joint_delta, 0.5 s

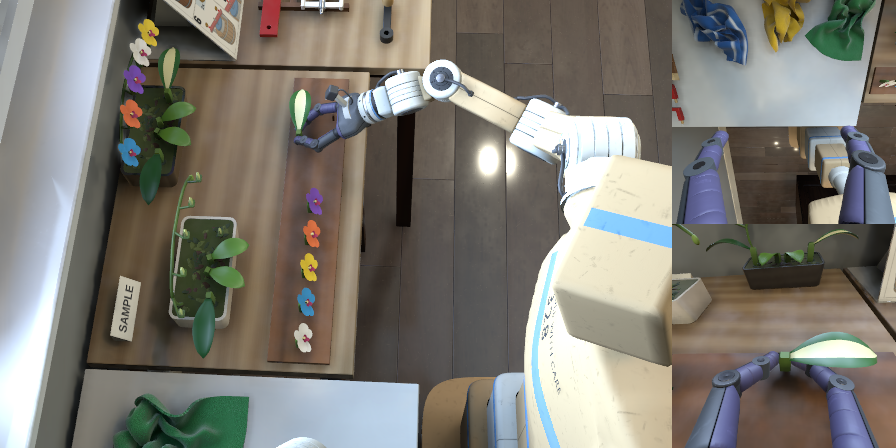R joints 4 34 26 75 -45 -17 124, 495 -543 36, 85 4 -53, -2 -99 -11, 11, tips 0 -13 146, 0 15 147. L joints 141 7 -146 60 -85 64 -150, 453 279 389, 0 0 -100, 0 -100 0, 126, tips 0 75 146, 0 -74 147. Torso joints 496. Base. Camera 322 420 1664, 6 -43 -90, -100 -3 -5

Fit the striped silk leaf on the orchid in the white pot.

R499503505514491491512489t500511494i500483492 L500501501501500499500500 B500500500
